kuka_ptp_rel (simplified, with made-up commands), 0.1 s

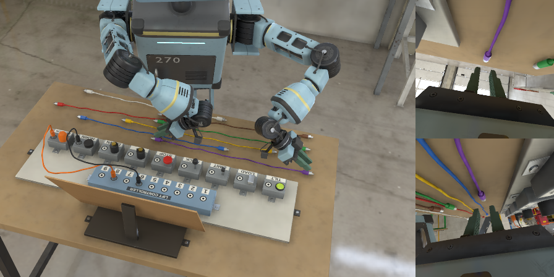R joints 125 -8 -124 91 117 -103 16, 354 -78 50, -23 -73 -64, 96 -29 -1, 22. L joints 124 51 -125 107 50 -97 -45, 511 445 51, 22 74 -63, -96 29 1, 22. Torso joints 425. Base. Camera 1569 14 1234, -71 5 -71, 3 100 4

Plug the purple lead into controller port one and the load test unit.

R: PTP_REL {A1 -0.94, A2 -0.28, A3 -0.47, A4 -0.52, A5 -0.60, A6 0.40, A7 0.09}
R: GRIP(18.1)
L: PTP_REL {A1 -0.96, A2 -0.37, A3 -0.08, A4 -0.57, A5 -0.32, A6 0.50, A7 0.25}
L: GRIP(18.1)
